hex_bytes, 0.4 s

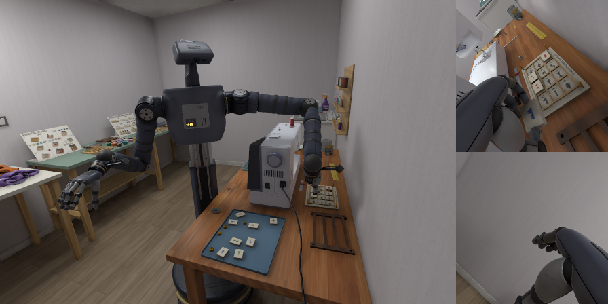R -529 376 674, -5 85 -53, -7 -53 -85, 96, tips 15 -12 123, 21 106 124, 4 106 125, -13 107 122, -28 104 102. L 382 519 941, 4 100 9, -39 9 -92, 25, tips 16 -20 106, 16 -74 107, 6 -45 63, -10 -43 56, -22 -42 51. Base. Camera 644, -2 30 95, 100 7 0

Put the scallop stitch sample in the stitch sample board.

80080080080080080000080080080080080080080080080080080080080080080078F460B628037F17A2E63800800800800800800800800800800800800800800800800800800
